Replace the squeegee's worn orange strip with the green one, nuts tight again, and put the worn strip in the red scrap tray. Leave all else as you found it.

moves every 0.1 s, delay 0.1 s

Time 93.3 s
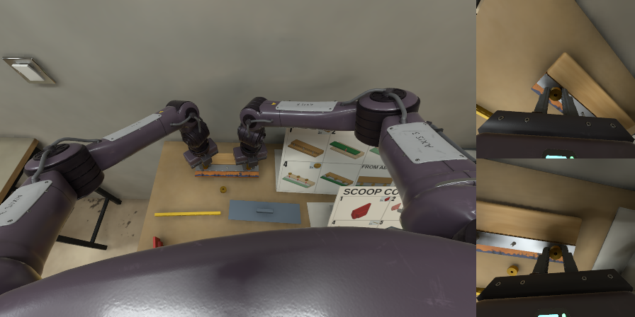C560 R512678340500600500590500543024e569571313 L469678341500600500566500575023e422587288 E492560

R500499499500446500500 L499499499500445500500
R500499499500446500500 L500499499500446500500
R500499499500445500500 L500499498500446500500
R499499499500445500500 L500499498500446500500
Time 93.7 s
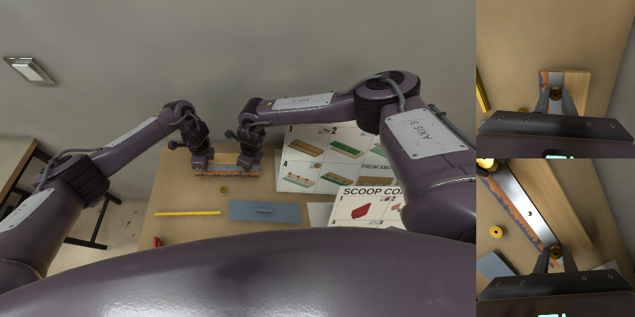C560 R512678340500600500529500596024e566565316 L469678341500600500488500599023e423592285 E492560

R500498499500446500500 L500499498500446500500
R500498499500448500500 L500499498500447500500
R500498499500457500500 L500498498500457500500
R500498499500469500500 L500498498500470500500
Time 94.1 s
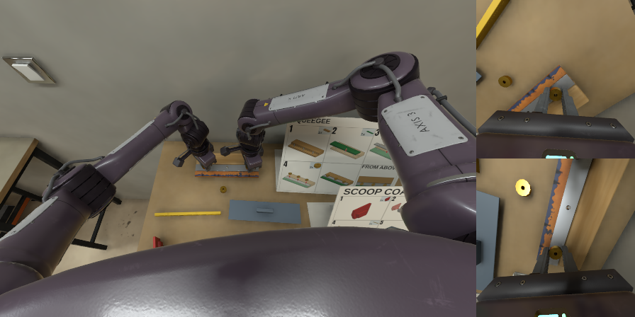C560 R512678340500600500451500587024e562559317 L469678341500600500420500560023e425596282 E492560

R500497499500484500500 L500497499500484500500
R500496498 L500496499
R500495499 L500495499500499500500
R500494499 L500494499
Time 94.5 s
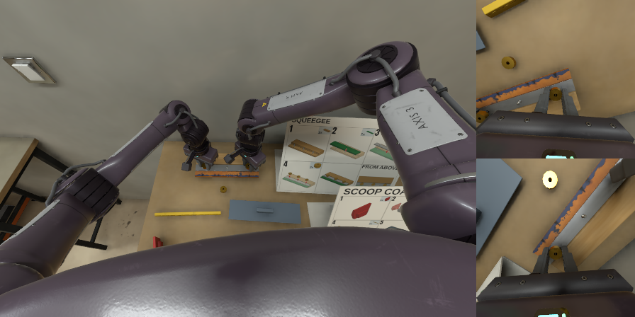C560 R512677340500600500434500575024e562557318 L469677341500600500410500543023e426597282 E492560

R500492499 L500492498
R500490499 L500490498
R500491499 L500490499
R500492499 L500492499e500493506
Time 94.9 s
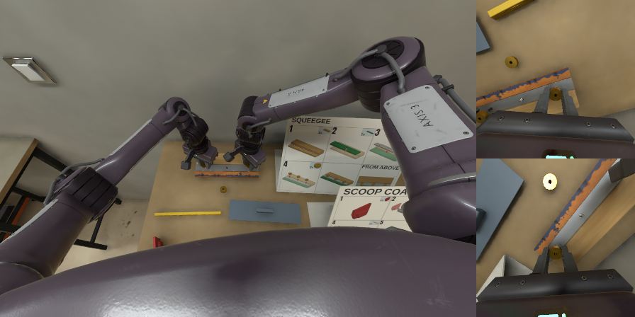C560 R511674340500600500435500576024e563554318 L469674341500600500409500542023e425596282 E492560

hold
L500498499
hold
hold
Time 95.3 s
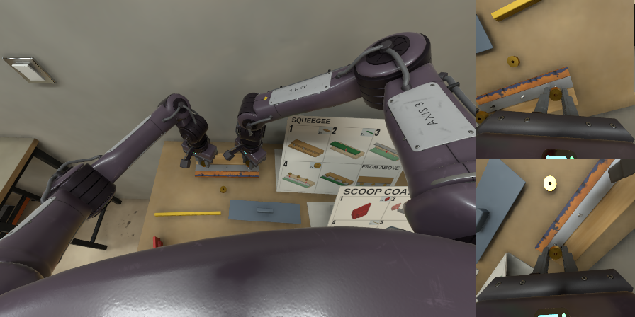C560 R511673340500600500435500576024e563554318 L469673341500600500409500542023e424595283 E492560

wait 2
R501498493 L498498494e495495502
R501498486 L495498487e487493500
R502498476 L490498476e477494495
R503499467 L487498466e470494490
